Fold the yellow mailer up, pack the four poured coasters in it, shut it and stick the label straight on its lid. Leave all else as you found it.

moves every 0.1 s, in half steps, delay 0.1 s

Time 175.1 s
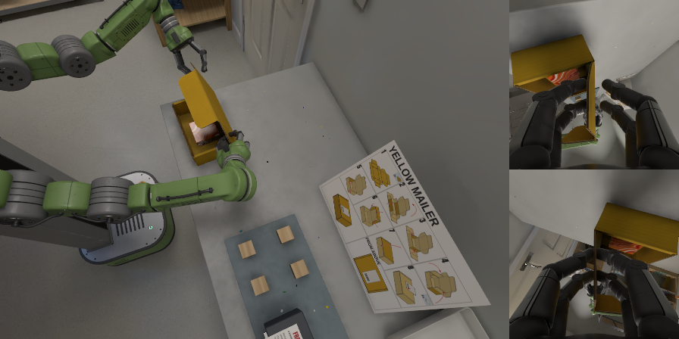C568 R487683348491561579414535463000t518495646i518507646m482506646r482494645e416657292 L456683417552562441586464537012t518514646i518487646m482487646r482513646e364660408

Lt500473485i500538475m500537475r500463475
Lt500482489i500530479m500529480r500468478
Li500529480m500528481r500469479
L497496500500498500500
R494500497502514507500 L496498499492486503500
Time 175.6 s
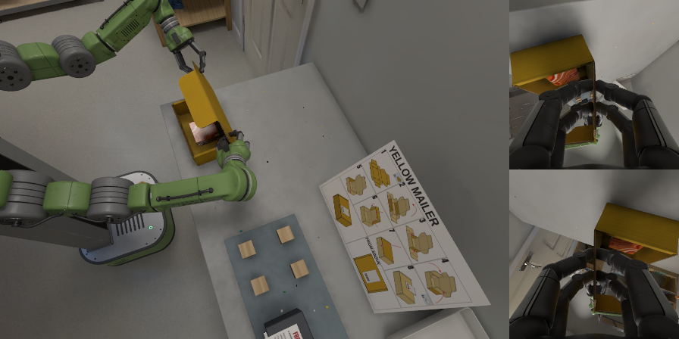C568 R487683348491561579414535463000t518495646i518507646m482506646r482494645e416657292 L457683416552562441585465538000t518507642i518494643m482495642r482507643e363660408

R491500497504532515500 L493498496485468507500
R487500496506540517500 L490498493483462506500
R486500497507538513500 L489498492486462503500
R486500500507536510500 L491500492487464502500
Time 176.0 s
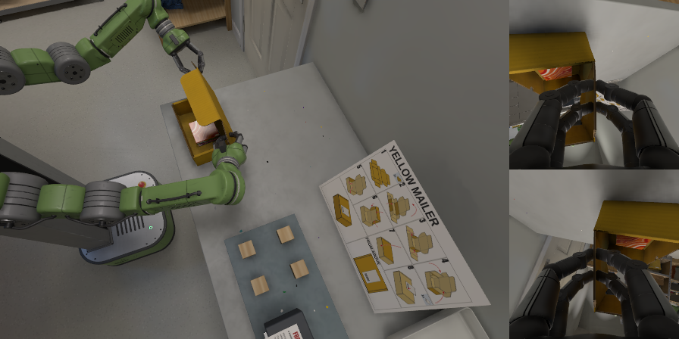C568 R486683348504558581405527486000t518495646i518507645m482506646r482494645e407663291 L456684416563558449574473561000t518507642i518494643m482495642r482507643e356664402

R486502500507536510500 L493500490487466502500
R484504502507538510500 L491502489489462500500
R482504505509542508500 L490502485489458497500
R477504506510546507500r500535476 L488502480489454497500
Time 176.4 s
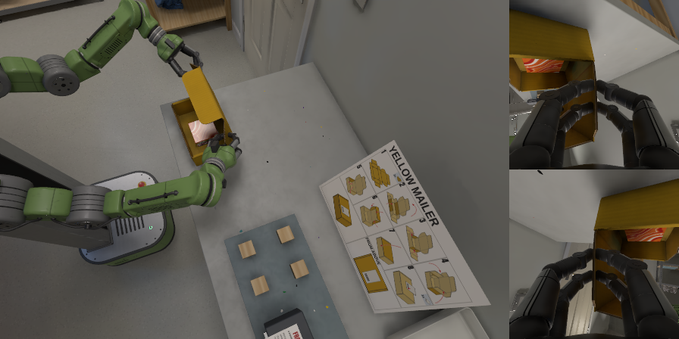C568 R483684348524555580403520515000t518495646i518507645m482507646r482494645e394669291 L454684414575555464554480581000t518507642i518495642m482495642r482507643e346669394

R476504507511548505500 L490504479487454496500
R479504510511548505500 L493504479487454496500
R479504513511546505500 L494504477489454495500i500527482r500470480
R480504514511546505500 L494504477490454496500
